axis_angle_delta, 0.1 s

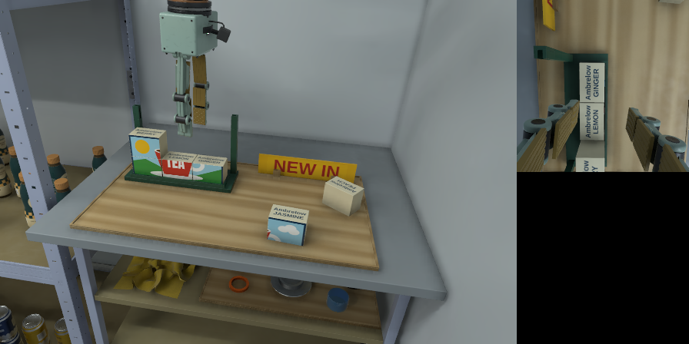R 923 -30 194, 1 1 -100, -99 13 0, 70. Camera 116 -294 520, 87 11 -48, 15 -99 5

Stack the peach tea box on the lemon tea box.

position: -0.5 -5.5 -0.1; rotation: -0.10 0.11 -0.99 4.6
